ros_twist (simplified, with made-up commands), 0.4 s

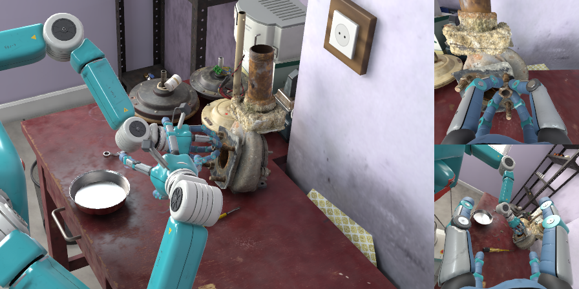R 372 -269 377, 16 94 -29, 96 -23 -19, 126, tips 0 -73 123, 72 0 123, 0 72 123, -72 0 123. L 636 -23 150, 92 -23 -31, 10 -63 77, 16, tips 0 13 122, 17 0 122, 0 -16 123, -15 0 123. Camera -99 -1242 1227, 41 68 -60, 87 -49 5

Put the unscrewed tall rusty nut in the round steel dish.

right_twist: {linear: {x: 0.000, y: 0.000, z: 0.000}, angular: {x: 0.00, y: 0.00, z: 0.00}}
right_gripper: {position: 0.126}
right_thumb: {thumb_x: 0.000, thumb_y: 0.000, thumb_z: 0.000}
right_index: {index_x: 0.000, index_y: 0.000, index_z: 0.000}
right_middle: {middle_x: 0.000, middle_y: 0.000, middle_z: 0.000}
right_ring: {ring_x: 0.000, ring_y: 0.000, ring_z: 0.000}
left_twist: {linear: {x: 0.001, y: 0.002, z: 0.003}, angular: {x: -1.92, y: 0.48, z: 0.65}}
left_gripper: {position: 0.001}
left_thumb: {thumb_x: 0.000, thumb_y: -0.009, thumb_z: -0.004}
left_index: {index_x: -0.008, index_y: 0.000, index_z: -0.005}
left_middle: {middle_x: 0.000, middle_y: 0.007, middle_z: -0.006}
left_ring: {ring_x: 0.007, ring_y: 0.000, ring_z: -0.005}
